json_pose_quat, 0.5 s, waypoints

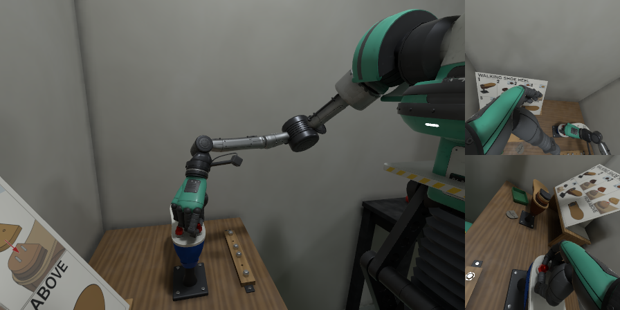R 479 -246 168, -1 -1 -100, 37 93 -2, 4, tips 17 33 106, 18 60 107, 6 43 69, -10 40 61, -21 39 55. L 499 30 646, -4 -73 -68, -93 -22 29, 96, tips 15 12 123, 21 -106 124, 4 -106 125, -13 -107 122, -28 -104 102. Base. Camera 514 261 494, -23 -94 -24, -97 23 2
{"right": {"position": [0.479, -0.246, 0.168], "rotation": [0.005, -0.189, -0.982, 0.008], "gripper": 0.004, "thumb": [0.017, 0.033, 0.106], "index": [0.018, 0.060, 0.107], "middle": [0.006, 0.043, 0.069], "ring": [-0.010, 0.040, 0.061], "little": [-0.021, 0.039, 0.055]}, "left": {"position": [0.499, 0.030, 0.646], "rotation": [0.341, 0.753, -0.521, 0.211], "gripper": 0.096, "thumb": [0.015, 0.012, 0.123], "index": [0.021, -0.106, 0.124], "middle": [0.004, -0.106, 0.125], "ring": [-0.013, -0.107, 0.122], "little": [-0.028, -0.104, 0.102]}, "base": [0.000, 0.000, 0.000]}

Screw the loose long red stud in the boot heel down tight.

{"right": {"position": [0.477, -0.248, 0.168], "rotation": [0.001, -0.557, -0.831, 0.003], "gripper": 0.000, "thumb": [0.018, 0.036, 0.104], "index": [0.019, 0.057, 0.106], "middle": [0.006, 0.043, 0.066], "ring": [-0.009, 0.040, 0.058], "little": [-0.021, 0.039, 0.053]}, "left": {"position": [0.498, 0.030, 0.646], "rotation": [0.340, 0.754, -0.521, 0.211]}}
